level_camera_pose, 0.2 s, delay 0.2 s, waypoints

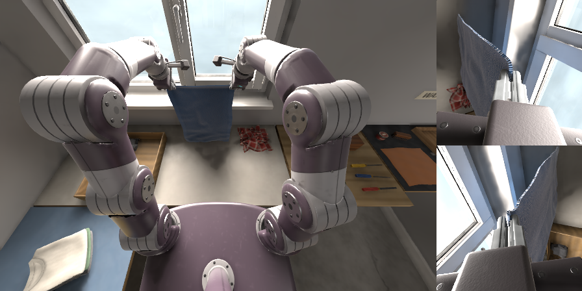R 63 358 558, -14 82 55, -5 55 -83, 5. L -196 359 559, 0 82 57, 1 -57 82, 4. Base. Head 0 55. Camera 1641, 0 82 57, 100 0 0
R516590390486582555495555417005 L451590390500582557501443582004 B500500500 E500500

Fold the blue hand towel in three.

R516612358492596527498527404007 L450613359499596529501471596000
